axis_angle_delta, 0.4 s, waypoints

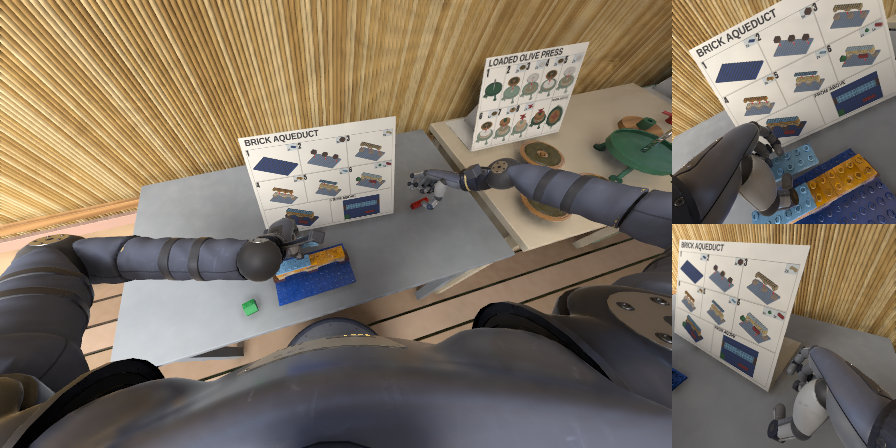R 487 -305 833, -17 53 -83, 96 29 -1, 28, tips 16 17 106, 16 77 107, 6 44 74, -10 40 66, -21 39 59. L 383 53 837, 3 -24 -97, -99 -13 0, 16, tips 17 -25 107, 18 -67 108, 6 -45 63, -10 -43 56, -22 -41 51. Base. Head -8 60. Camera 116 -8 1386, 50 -7 -87, -14 -99 0

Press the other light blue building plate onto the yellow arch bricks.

right position: 3.9 -7.3 -0.4; rotation: 0.93 0.23 0.28 6.1; gripper: 2.9; thumb: 0.0 0.0 0.0; middle: 0.0 0.0 0.0; ring: 0.0 0.0 0.0; little: 0.0 0.0 0.0
left position: -2.6 -6.9 -1.3; rotation: 0.16 -0.02 0.99 1.8; gripper: 0.1; thumb: 0.0 -0.6 -0.3; index: 0.1 0.8 -0.3; middle: 0.0 0.0 0.0; ring: 0.0 0.0 0.0; little: 0.0 0.0 0.0
base: 0.0 0.0 0.0
head: 0.0 -0.1
